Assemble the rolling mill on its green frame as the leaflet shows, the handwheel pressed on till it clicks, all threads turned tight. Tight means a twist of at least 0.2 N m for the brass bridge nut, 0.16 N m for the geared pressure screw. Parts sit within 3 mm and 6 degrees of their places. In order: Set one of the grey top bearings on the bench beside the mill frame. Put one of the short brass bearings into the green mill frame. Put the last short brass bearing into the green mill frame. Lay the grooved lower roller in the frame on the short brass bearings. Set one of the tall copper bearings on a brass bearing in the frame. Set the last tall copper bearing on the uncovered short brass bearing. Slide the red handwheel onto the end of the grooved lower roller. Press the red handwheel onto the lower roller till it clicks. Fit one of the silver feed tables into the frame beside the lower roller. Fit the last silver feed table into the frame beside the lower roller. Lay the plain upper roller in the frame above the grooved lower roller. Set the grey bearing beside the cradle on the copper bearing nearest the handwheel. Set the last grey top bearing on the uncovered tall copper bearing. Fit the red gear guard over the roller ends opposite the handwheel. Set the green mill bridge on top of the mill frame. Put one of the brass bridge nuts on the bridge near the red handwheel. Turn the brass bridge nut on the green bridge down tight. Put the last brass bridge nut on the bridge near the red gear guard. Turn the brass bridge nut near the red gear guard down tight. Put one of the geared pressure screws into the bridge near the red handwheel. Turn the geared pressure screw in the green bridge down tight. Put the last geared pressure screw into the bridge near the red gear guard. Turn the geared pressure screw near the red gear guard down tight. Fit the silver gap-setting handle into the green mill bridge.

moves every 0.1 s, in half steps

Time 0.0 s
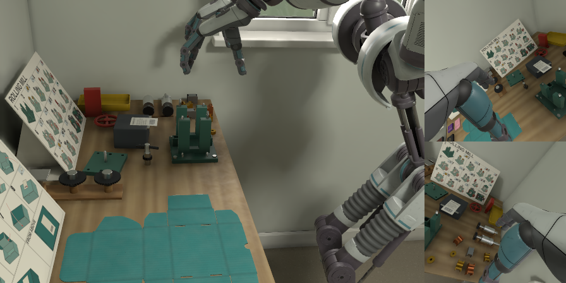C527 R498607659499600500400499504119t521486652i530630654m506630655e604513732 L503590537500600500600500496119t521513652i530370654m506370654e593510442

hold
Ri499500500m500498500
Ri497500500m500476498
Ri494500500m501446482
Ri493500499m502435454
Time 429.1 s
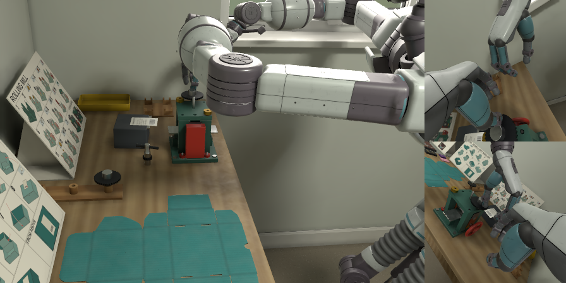C527 R504634648488599492418486445037t521529653i533587654m509586654e639579699 L487632620499600505532505406039t518470652i534410654m509410654e512580480

L539504450t507502501e500498442
L504504441t504504501e501504438
L475504445t502505501e502506448
L472504466495500497500t500504501
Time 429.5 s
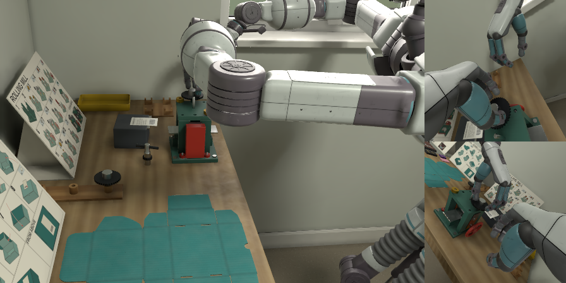C527 R504634647488599492418486445037t521529653i533587654m509586654e639578699 L487632609498600506533506406040t526471653i534410654m509410654e512580469

L484500488490500495500t498505501
L496498501488500495500t497505500
L500498500486500496500t497503500
L502498499490500498500t498500499
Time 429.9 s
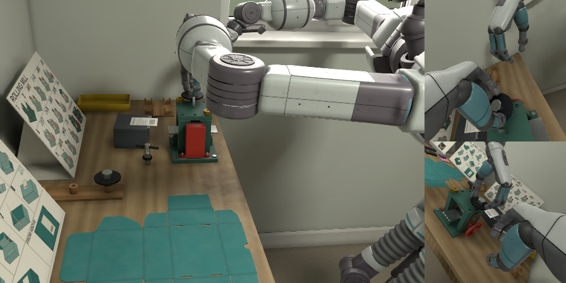C527 R503634648488599492418486445037t521529653i533587654m509586654e639578699 L486632608502600497533496406045t522476654i534410654m509410654e512578471

L500498497
Lt499499500
hold
hold
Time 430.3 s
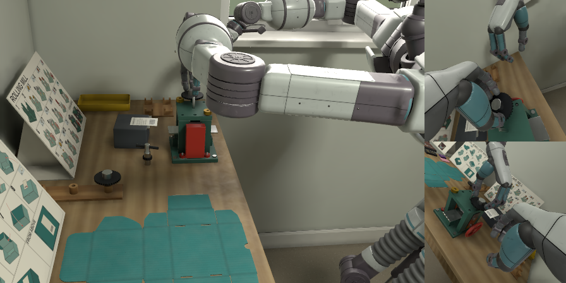C527 R503634647488599492418486445037t521529653i533587654m509586654e639578699 L486632607502600496533496406044t521475653i534410654m509410654e512577472

L502500499t500496500i500503500m500503500
L505500496t500495500m500504501
Lt500495500i500504501m500504501
Lt500495500i500504500m500505500
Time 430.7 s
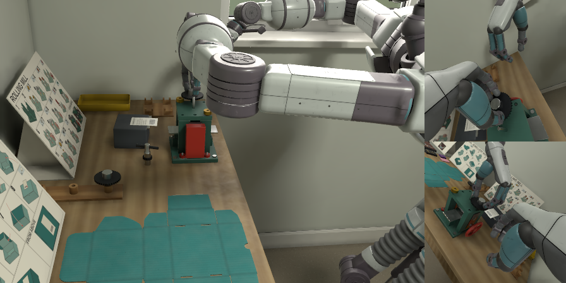C527 R504634647488599492418486445037t521529653i533587654m509586654e639578699 L487631607502600496533496406035t522470653i534414655m509415655e512577471

Lt500496500i500505500m500506500
L500502500t500496500i500506500m500506500
Lt500496500m500505500
Lt500496500i500505500m500506500
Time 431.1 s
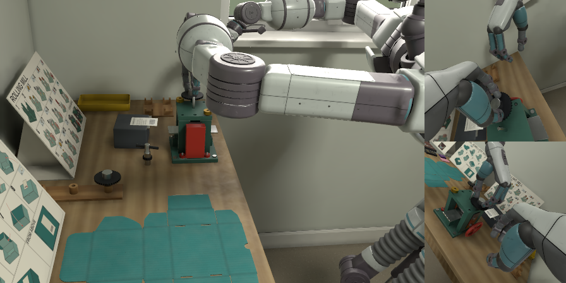C527 R503634648488599492418486445037t521529653i533587654m509586654e639578699 L487632607502600496533496406024t522465653i534420655m509421655e512577471

Lt500495500i500506500m500500499
Lt500495500i500501500
Lt500497499i500502499m500504499
Lt501487496i499507497m500510497
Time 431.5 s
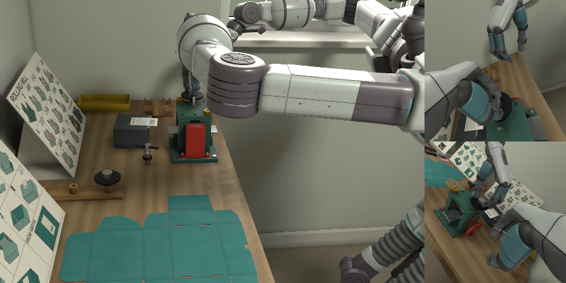C527 R504634647488599492418486445037t521529653i533587654m509586654e639578699 L487632607502600496533496406021t522462653i534421655m509421655e512577471

Lt502480493i498512496m499514495
Lt502476492i498513496m499515494
L502500499500516500500t502475491i498513496m499515494
L502500499500540500500t503472489i498514495m499516493
L502500499500552500500t502470489i497515495m499517493
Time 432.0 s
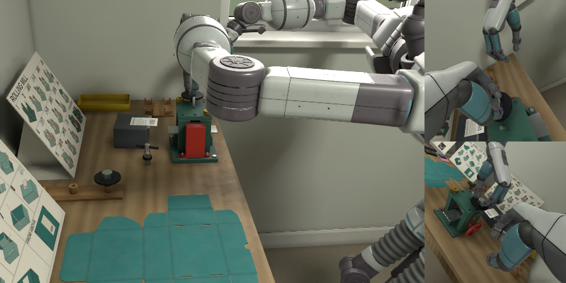C527 R503634648488599492418486445037t521529653i533587654m509586654e639578699 L487632607501600496519496402017t524460653i534423654m509423654e512580472

L503500500499554498500t501471489i497516495e500528521
L503498500499540498500t499471489
Li498517494m500515493
L504500499
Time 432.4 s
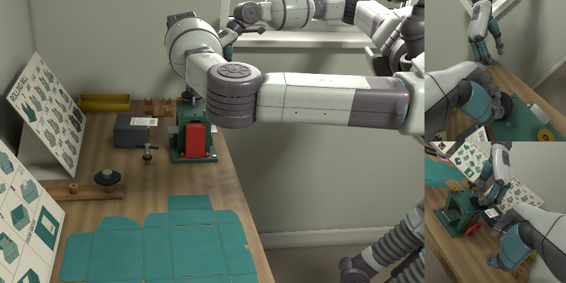C527 R503634648488599492418486445037t521529653i533587654m509586654e639578699 L486632607500600496492496400017t526460653i534422655m508424654e512585475

hold
L504500499499502498500t496471488
L504500499499522498500
L506500498499546498500
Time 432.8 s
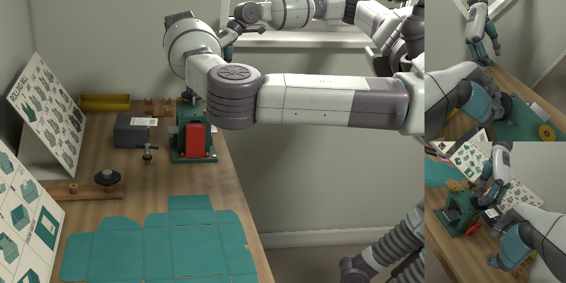C527 R503634648488599492418486445037t521529653i533587654m509586654e639578699 L486632607499600496482496402016t526460653i535422655m508424654e512586476

L507500499499542498500
L507500499499520498500
Lt495472489
hold
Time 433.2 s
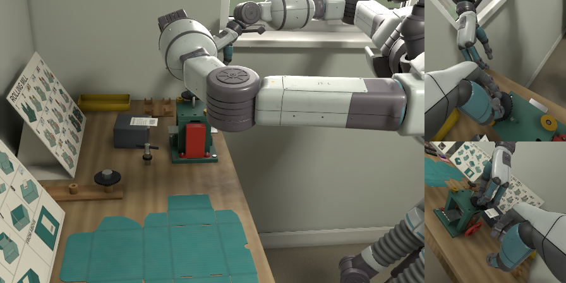C527 R503634648488599492418486445037t521529653i533587654m509586654e639578699 L486632607498600497469496405016t526460653i535423654m508424654e513589480

L507498499499504498500
L507498499497522500500t493472489e502498520
L507498499497546500500
L507498499497544497500
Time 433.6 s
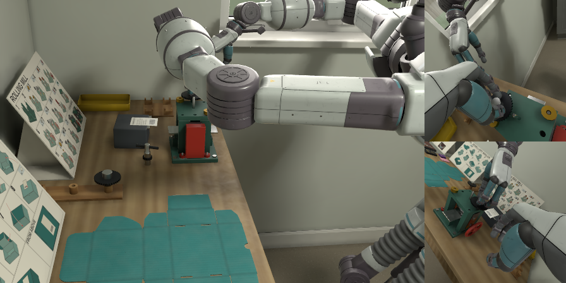C527 R503634648488599492418486445037t521529653i533587654m509586654e639578699 L486632607497600497451496413015t529459652i535422654m507426654e513589484

L509498498497524497500
Lt487472489m501511495
L509498495
Lt493476491i497516495m501510495
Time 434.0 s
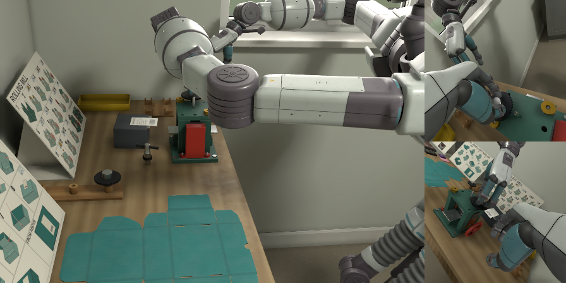C527 R503634648488599492418486445037t521529653i533587654m509586654e639578699 L486632607497600497447496415015t530459652i535422655m507426654e513590487

Lt494489497i499507498m501505498
Lt500501500i500501500m500500499
L510496496i500499500m500499500
Lt499501500
L505496496i500499500m500500499
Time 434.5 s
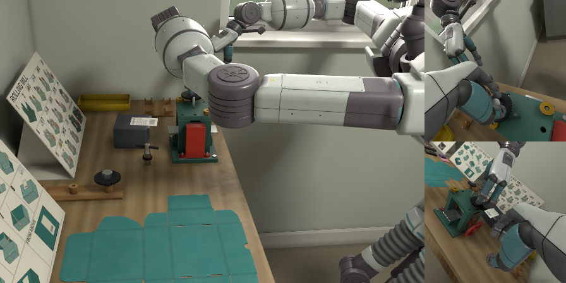C527 R503634648488599492418486445037t521529653i533587654m509586654e639578699 L487631607497600497446496416019t530461653i535421655m506423655e513590487

Lt500502500i500498500m500500499
Lt499506500i500495500m501495499
Lt495509501i499492500m502490500
L503498500t494508501i499494500m502489500
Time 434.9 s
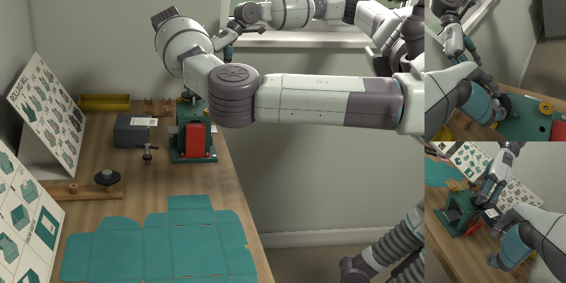C527 R503634648488599492418486445037t521529653i533587654m509586654e639578699 L487631606498600496445496416030t528466653i534416655m507417654e513590487

Lt494505500m502494500
Lt496502500m501499500
L498492501m500502500
L499474498500498500500e499480498
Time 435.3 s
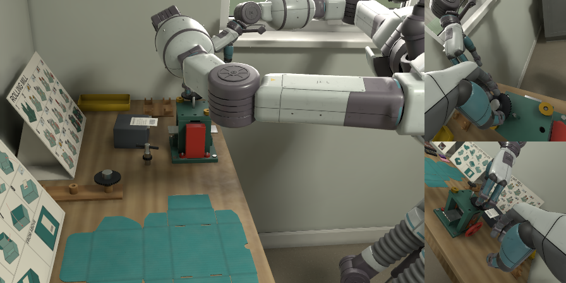C527 R503634648488599492418486445037t521529653i533587654m509586654e639578699 L487631606498600496445496416039t522471653i534413655m509412654e513589487

L495460491500496500500t499503500i500497500m500498500e498472489
L486454478500492500500e497472479
L473462457500486500500e497482457
L457474436502480499500e497488436
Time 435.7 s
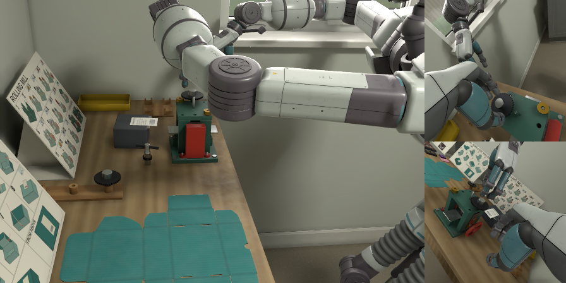C527 R504634648488599492418485445037t521529653i533587654m509586654e639578699 L484621602498600496451495413044t522474653i534410655m509410654e513584482

L447498419502474499500e498500419
L439512407502464499500e502508402
L437518404503454500500e507510393
L441522408503448500500e513508393
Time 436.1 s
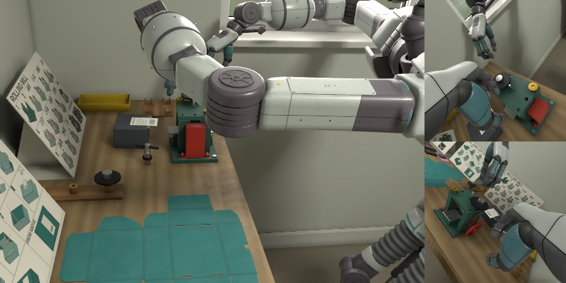C527 R503634647488599492418486445037t521529653i533587654m509586654e639578699 L471623583499600497476497403044t522474653i534410655m509410654e513584462

L447524416504444499500e515502399
L453524422504444499500
L455522428503444500500
L455520430503444503500
